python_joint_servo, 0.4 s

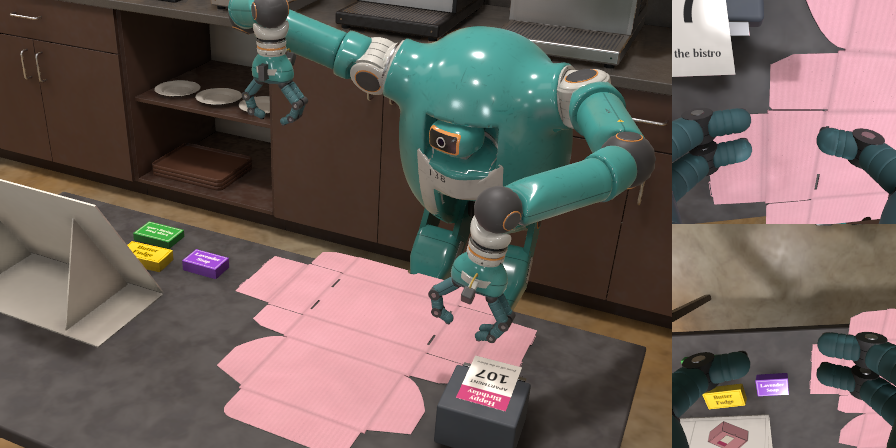R joints -2 107 54 123 -62 102 136, 333 -351 251, 0 1 -100, -2 100 1, 44, tips 0 -31 130, 12 30 131, -12 30 131. L joints 106 53 -75 63 -80 84 -56, 642 191 93, 1 -14 -99, 0 -99 14, 43, tips 0 31 130, 12 -29 131, -12 -29 131. Torso joints 401. Base. Camera 1756 504 910, -79 -39 -48, -45 89 1
right.servo_j([-0.035, 1.861, 0.945, 2.142, -1.077, 1.785, 2.368])
right.gripper.move(0.044)
right.move_thumb(0.000, -0.031, 0.130)
right.move_index(0.012, 0.030, 0.131)
right.move_middle(-0.012, 0.030, 0.131)
left.servo_j([1.858, 0.917, -1.310, 1.100, -1.404, 1.459, -0.983])
left.gripper.move(0.043)
left.move_thumb(0.000, 0.031, 0.130)
left.move_index(0.012, -0.029, 0.131)
left.move_middle(-0.012, -0.029, 0.131)
torso.move(0.401)
base.move(0.000, 0.000, 0.000)

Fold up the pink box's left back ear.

right.servo_j([0.014, 1.816, 0.859, 2.086, -1.085, 1.753, 2.188])
right.move_thumb(0.000, -0.032, 0.130)
left.servo_j([1.856, 0.915, -1.310, 1.098, -1.404, 1.458, -0.984])
